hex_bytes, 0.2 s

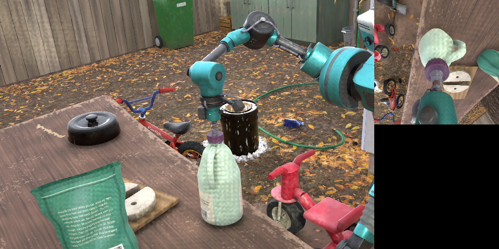R 21 541 1103, -1 100 -7, -48 -6 -88, 0. Camera 1531, -5 41 91, 99 11 0

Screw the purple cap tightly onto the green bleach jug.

8058008077FB7FED3DFFF
